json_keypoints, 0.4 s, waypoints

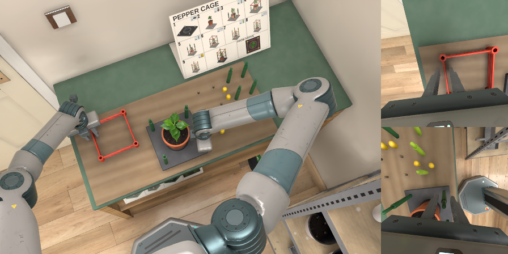R 390 -366 106, 0 0 -100, -91 42 0, 38. L 675 -21 41, 0 0 -100, -16 -99 0, 30. Base. Camera 114 -140 1428, 26 -16 -95, -54 -84 0
{"right": {"points": [389.9, -366.0, 226.5, 416.7, -378.1, 106.5, 363.8, -353.6, 106.4]}, "left": {"points": [675.3, -21.3, 160.7, 671.1, -45.6, 40.6, 679.0, 3.5, 40.7]}, "base": [0.0, 0.0, 0.000]}

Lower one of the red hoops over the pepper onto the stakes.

{"right": {"points": [390.4, -366.7, 227.2, 416.9, -378.5, 107.1, 363.8, -354.1, 107.2]}, "left": {"points": [675.4, -21.3, 161.1, 673.9, -31.0, 41.1, 676.9, -11.3, 41.1]}, "base": [0.0, 0.1, 0.000]}
